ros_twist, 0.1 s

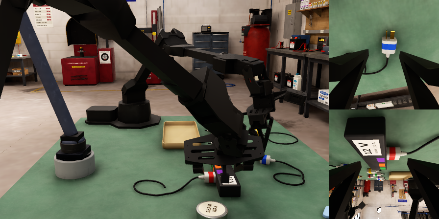R 363 -78 55, -2 71 -70, -100 -8 -5, 66. L 489 76 55, 18 -4 -98, 29 96 2, 44. Camera 318 -714 344, -11 96 -24, 99 11 -2

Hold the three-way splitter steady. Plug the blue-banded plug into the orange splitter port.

right_twist: {linear: {x: -0.005, y: 0.008, z: -0.023}, angular: {x: 0.08, y: 0.09, z: -0.20}}
right_gripper: {position: 0.066}
left_twist: {linear: {x: 0.000, y: 0.000, z: 0.000}, angular: {x: 0.00, y: 0.00, z: 0.00}}
left_gripper: {position: 0.044}
